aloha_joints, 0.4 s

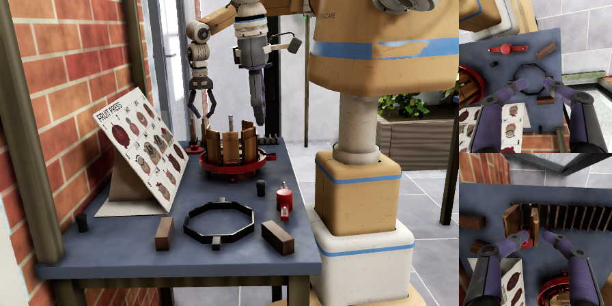R joints 96 50 -123 74 -64 11 -57, 415 -468 124, 0 0 -100, -99 14 0, 20, tips 0 -18 146, 0 18 147. L joints 128 36 -124 124 -62 25 70, 310 246 276, -9 -6 -99, 23 97 -8, 22, tips 0 19 146, 0 -19 146. Torso joints 592. Base. Camera 427 946 441, -7 -94 -32, -99 9 -5
[2.240, 0.632, -2.169, 2.164, -1.083, 0.433, 1.228, 0.17, 0.000, 0.019, 0.146, 0.000, -0.019, 0.146, 1.678, 0.879, -2.140, 1.288, -1.112, 0.193, -0.991, 0.16, 0.000, -0.018, 0.146, 0.000, 0.018, 0.147, 0.592, 0.000, 0.000, 0.000]

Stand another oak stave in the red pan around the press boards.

[2.240, 0.632, -2.169, 2.165, -1.083, 0.433, 1.228, 0.17, 0.000, 0.019, 0.146, 0.000, -0.020, 0.146, 1.648, 0.877, -2.139, 1.280, -1.082, 0.179, -0.989, 0.07, 0.000, -0.012, 0.146, 0.000, 0.011, 0.147, 0.592, 0.000, 0.000, 0.000]
